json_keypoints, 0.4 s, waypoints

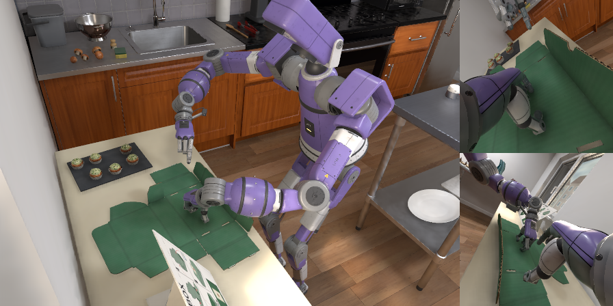R 480 -148 961, 21 41 -89, 39 80 46, 49, tips 16 3 124, 15 91 125, 6 44 74, -10 40 66. L 535 20 849, 2 0 -100, -10 99 -1, 29, tips 15 -17 107, 16 -78 107, 6 -43 74, -10 -41 66. Base. Camera 947 782 1772, -46 -65 -60, -84 54 5
{"right": {"points": [455.1, -196.7, 1067.6, 466.4, -175.6, 945.0, 493.6, -120.3, 976.6], "thumb": [15.9, 2.9, 124.4], "index": [14.7, 90.6, 125.1], "middle": [6.3, 43.7, 74.1], "ring": [-10.0, 40.4, 65.8]}, "left": {"points": [533.4, 20.8, 969.1, 532.9, 44.6, 848.9, 537.9, -4.1, 849.2], "thumb": [14.9, -16.6, 106.8], "index": [15.9, -77.6, 107.4], "middle": [6.1, -43.5, 74.1], "ring": [-10.0, -40.5, 66.0]}, "base": [0.0, 0.0, 0.000]}

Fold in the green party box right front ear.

{"right": {"points": [405.5, -202.3, 1022.8, 421.6, -169.2, 903.5, 447.0, -117.5, 941.2], "thumb": [14.7, 2.9, 124.5], "index": [14.8, 90.1, 125.1], "middle": [6.3, 43.7, 74.2], "ring": [-10.0, 40.4, 65.9]}, "left": {"points": [532.5, 21.7, 954.1, 530.4, 47.0, 834.1, 535.5, -3.4, 834.1], "thumb": [13.9, -15.6, 107.8], "index": [14.9, -78.5, 108.5], "middle": [6.1, -43.5, 74.2], "ring": [-10.0, -40.5, 66.1]}, "base": [0.2, 0.0, 0.000]}
